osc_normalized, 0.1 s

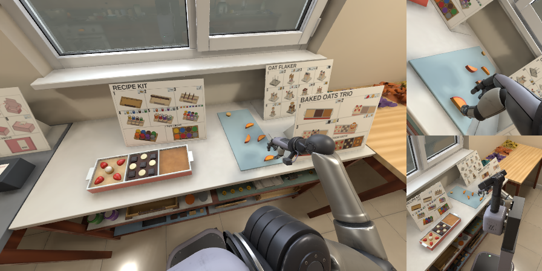R 288 -451 66, 1 0 -100, 99 -13 1, 18, tips 12 18 105, 12 61 105, 5 36 62, -8 34 56. Base. Head -26 49. Camera 119 -36 567, 59 -28 -76, -43 -90 0

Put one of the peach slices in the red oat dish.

[-0.003, -0.001, -0.004, 0.000, 0.000, 0.000, 0.56, 0.000, 0.000, 0.000, 0.000, 0.000, 0.000, 0.000, 0.000, 0.000, 0.000, 0.000, 0.000, 0.000, 0.000, 0.000, 0.000, 0.000]
